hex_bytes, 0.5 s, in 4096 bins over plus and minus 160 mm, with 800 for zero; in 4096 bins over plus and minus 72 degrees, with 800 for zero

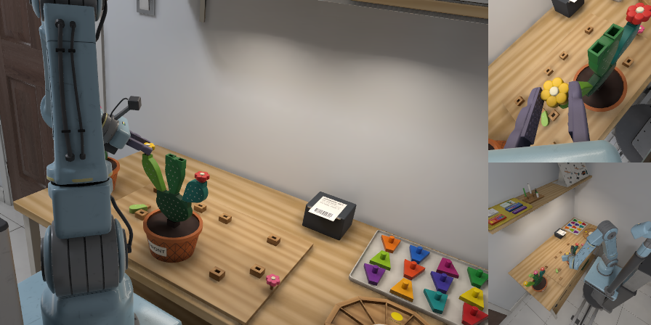R -189 409 909, 82 51 27, 31 1 -95, 31. Camera 1439, 4 42 91, 99 -10 0

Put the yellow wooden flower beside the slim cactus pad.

7A081482D7FD8077F8AE7
